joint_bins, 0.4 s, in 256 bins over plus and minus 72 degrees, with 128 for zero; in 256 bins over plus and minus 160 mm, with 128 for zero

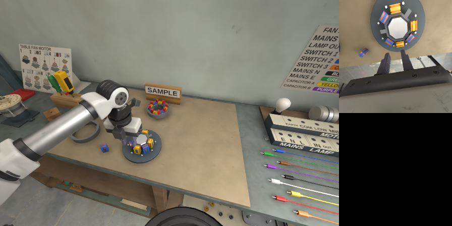R joints -106 98 77 127 76 94 -26, 519 246 111, 1 0 -100, 6 -100 0, 29. Torso joints 605. Base. Head 14 43. Camera 251 20 552, 71 18 -68, 24 -97 0

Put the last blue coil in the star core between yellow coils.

120 129 132 111 132 128 122 98 128 128 128 128 128 128
